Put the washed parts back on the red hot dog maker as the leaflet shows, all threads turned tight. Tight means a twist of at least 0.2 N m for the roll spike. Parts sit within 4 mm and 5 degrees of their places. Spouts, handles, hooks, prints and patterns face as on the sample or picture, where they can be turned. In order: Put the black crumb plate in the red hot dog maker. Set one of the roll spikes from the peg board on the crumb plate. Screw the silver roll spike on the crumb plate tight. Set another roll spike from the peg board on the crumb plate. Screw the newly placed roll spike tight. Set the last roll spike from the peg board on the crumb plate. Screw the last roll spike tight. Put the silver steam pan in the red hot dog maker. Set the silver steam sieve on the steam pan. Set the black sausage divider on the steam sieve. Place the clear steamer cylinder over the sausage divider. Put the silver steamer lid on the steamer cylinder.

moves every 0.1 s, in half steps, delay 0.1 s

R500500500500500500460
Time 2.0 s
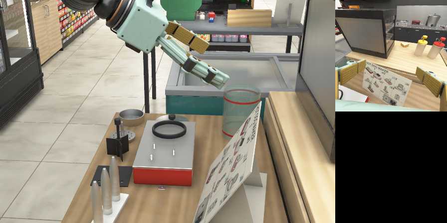C524 R525571481582555518514512402176e378437475

R495508506500500500460
R485520515502500501460
R471538530506502505460
R455554542511504510460
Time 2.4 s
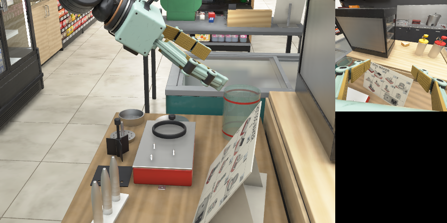C524 R523574483581555519514513402143e379437476

R449562550518508514460
R450562548524512519460
R456558545526514523460
R459552539525514525463
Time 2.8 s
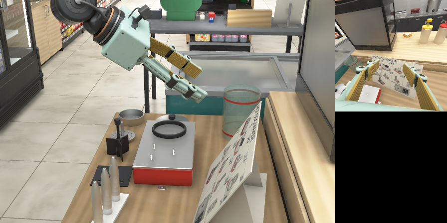C524 R513587493577561520504527404086e381438479

R463548537525514526500
R462546534525514526500
R462546534525516526500
R461548531525516526500
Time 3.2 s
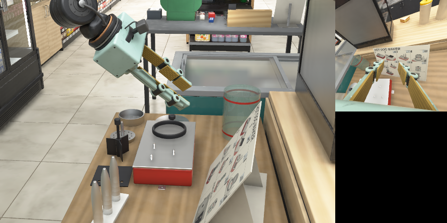C524 R505597501568569524486544411056e383438481

R461548531523516526500
R460546529523518526500
R457546530520518526500
R457548527519518528500
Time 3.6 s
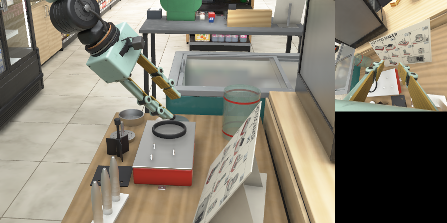C524 R497605507560575527468553421056e387440483

R457548527519520528500
R457548525519520528500
R456548524517520527500
R454548523517522527500
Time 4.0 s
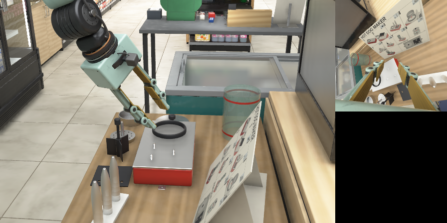C524 R487616513548583530445555437056e391442485

R454548523516522529500
R453548521515522528500
R454548519513522527500
R451546520513524527500
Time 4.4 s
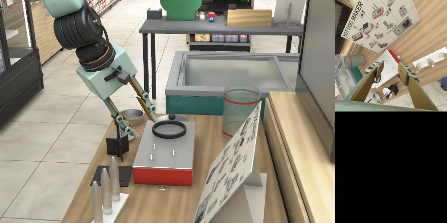C524 R477626517537587532425548454056e397444487

R452548518512524529500
R450548517512524529500
R450548514509524530500
R451546515509524530500
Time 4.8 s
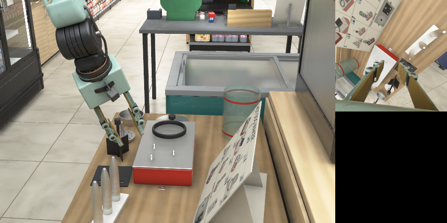C524 R467636521525591534410535473056e404448489

R453548516507524529500
R454552514506524528500
R456562515506524528500
R457578513506524528500
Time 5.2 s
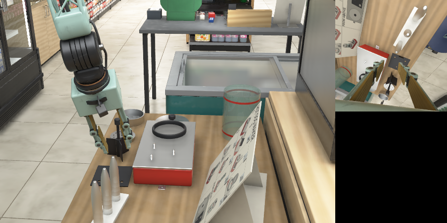C524 R457646524513593535402517492056e413453491

R465588511503518524500
R474588507501512519500
R485572503501506512500
R495550502
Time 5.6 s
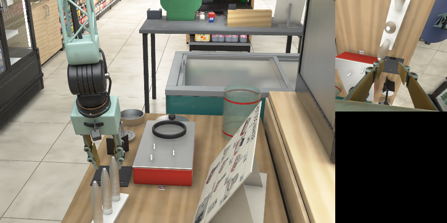C524 R450665526502593536400501505056e430467494

R497524501
R500508500
R500500500498502499500
hold
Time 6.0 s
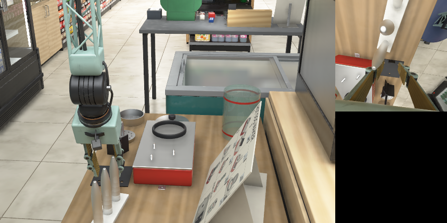C524 R450670526502593536400500505056e437473494

hold
R500502500
R498516508
R498532517
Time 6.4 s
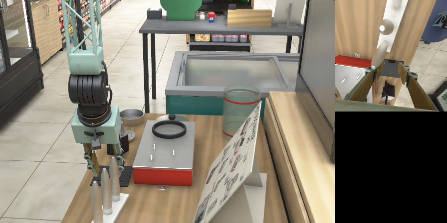C524 R450670526502593536400500506056e437473495

R500544522500498500500
R500548521
R501540516
R501526512
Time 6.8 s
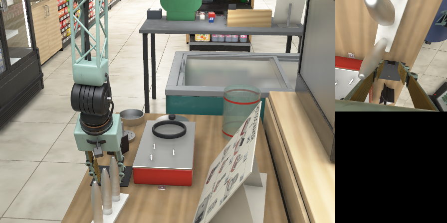C524 R450679531501593535400500505056e444481500

R500510504
hold
hold
R500500500501500498460
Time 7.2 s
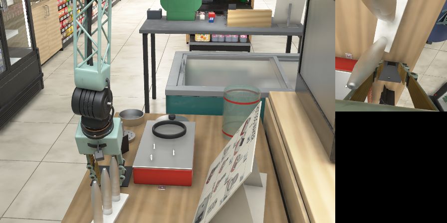C524 R450681532502593536400500505056e447484502

R500502500501500498460
R500500500500500500460
R500500500500500500460
R500500500500500500465
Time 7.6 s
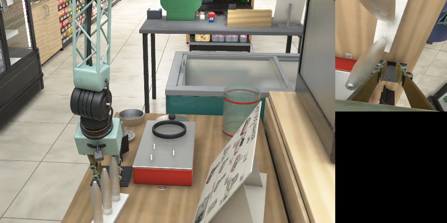C524 R450682532502593536400501505031e447485502

R500500500
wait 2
R500480500
R500458500
R500428500
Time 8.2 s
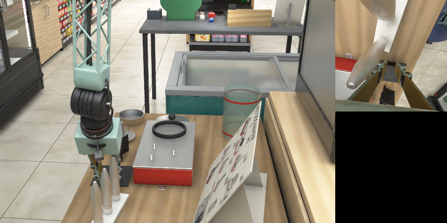C524 R450680532502593536400501505031e446483501

R500410500500502500500
R500400500502508501500
R503406504502514501500
R506430505502524501500
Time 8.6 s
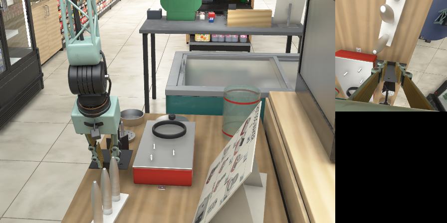C524 R450662532504593535400501508031e429467499

R508452506502532501500
R513466509502538501500
R514470512502538501500
R518476514500538500500
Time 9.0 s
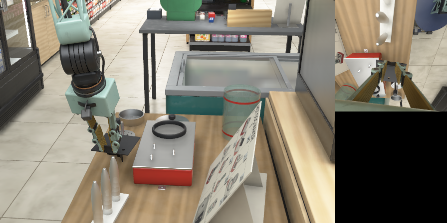C524 R452650533511593534405500530031e416457499

R519480515500538500500
R522484518500538500500
R524488519501538498500
R526492520501538498500
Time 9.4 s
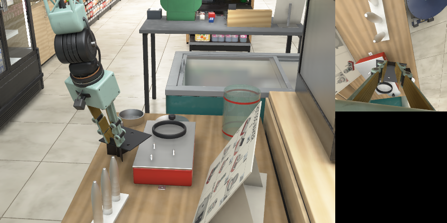C524 R456646536520593530417500556031e410453504

R526496520501538498500
R524500519500536500500
R523502517498534499500
R521504516499530497500
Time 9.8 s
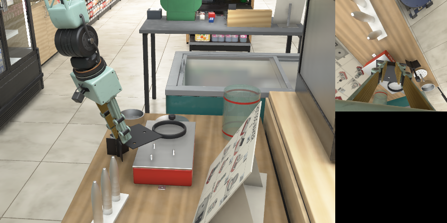C524 R461646541527593523436500577031e408453510

R519504515501528498500
R519504515501528498500
R518506514500528500500
R518508514501528498500
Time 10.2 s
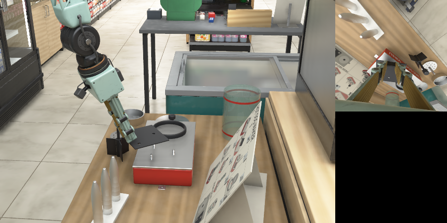C524 R465647544532593516454500589031e407455517

R517508511501526498500
R516506513501526498500
R516506513500528500500
R518508514500528500500
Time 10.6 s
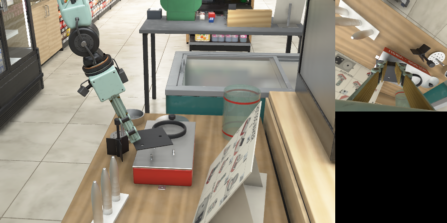C524 R468648546534593511470500595031e408457523

R518508514499528497500
R519508515499528497500
R522510518501528498500
R532516526501526498500
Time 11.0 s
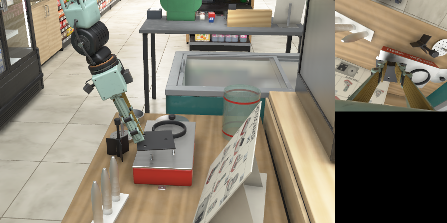C524 R473650550536593502493500600031e409460529

R533522527501522498500
R522524518
R510520507501504498500
hold
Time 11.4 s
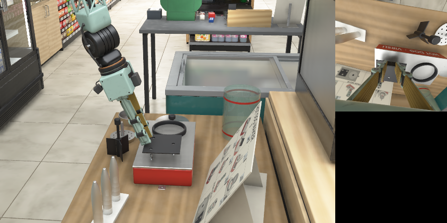C524 R478655554536593497508500600031e414465536

R500500500500500500500
hold
hold
hold
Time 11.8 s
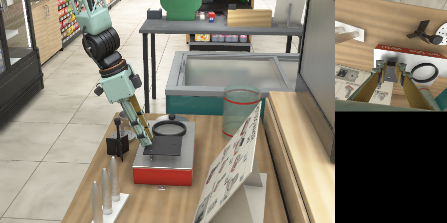C524 R479656555536593497508500600031e415466537

R497510501
R496520500
R497528501
R498528499
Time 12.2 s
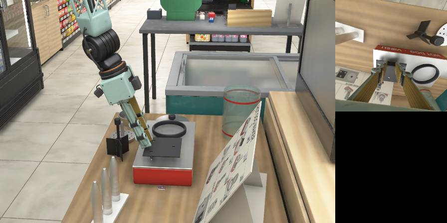C524 R478659555536593497508500600031e416468538

R500526500
R500520500
R500512500
hold
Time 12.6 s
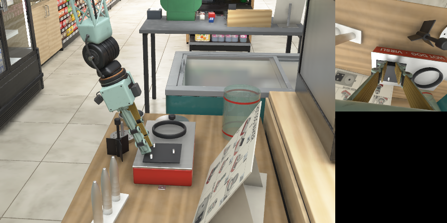C524 R478664555537593497508500600031e420472540

hold
R500500500
hold
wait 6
R500500500500500500510
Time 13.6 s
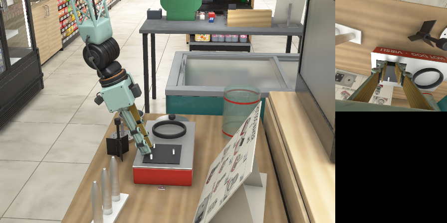C524 R478664555536593497508500600031e420472540

R500500500500500500509
hold
hold
hold
R496490500
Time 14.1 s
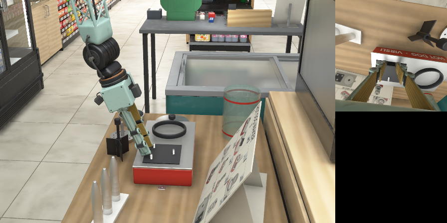C524 R478664554536593497508500600041e420472540

R489476499501498498511
R481460492502490501500
R477450483503480504500
R475450474502472505500
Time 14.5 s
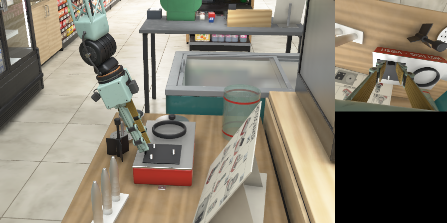C524 R476660554537593498505500600044e416468538

R478458468500466509500
R481472463498464512500
R484480458496466512500
R483484455497466510500
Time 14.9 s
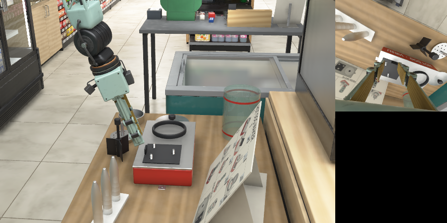C524 R472651549533594506485499599052e410459525

R483488455497464510500
R485488456495466509500
R484490458495466509500
R482492457493466510500
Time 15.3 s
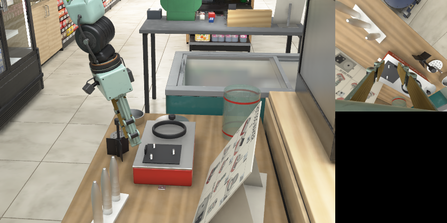C524 R468646539523597511457500590052e408454514

R484490458493466510500
R484488458491466509500
R486488459491466509500
R486488461489466508500
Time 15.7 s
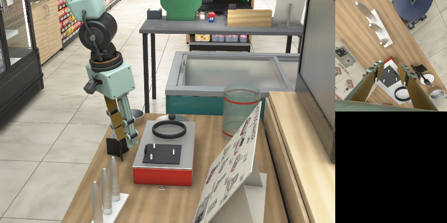C524 R465643530514598511435500576052e407452507

R486488461489466508500
R486488461489466508500
R486486461487468507500
R487484457487472507500
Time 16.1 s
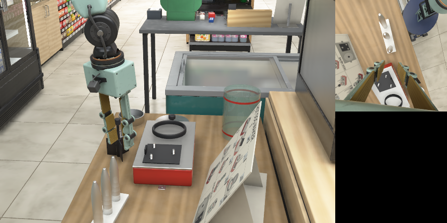C524 R462640522506600508418501557052e406450502

R483484450489478508500
R485492456492486507500
R489506474493494505500
R495514488
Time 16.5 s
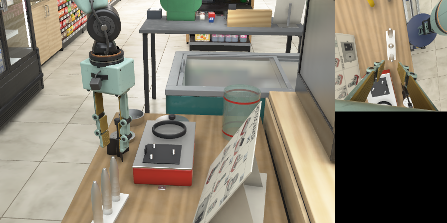C524 R459637513501600502410500543052e403449499

R499512497497500501500
hold
hold
R499516502
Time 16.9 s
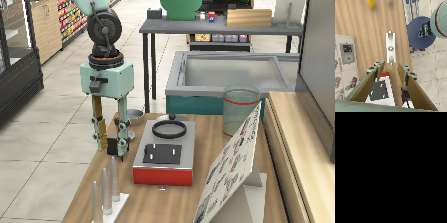C524 R458639510500600500409500541052e405450499

R499538502
R502566501
R500580500
R500576500
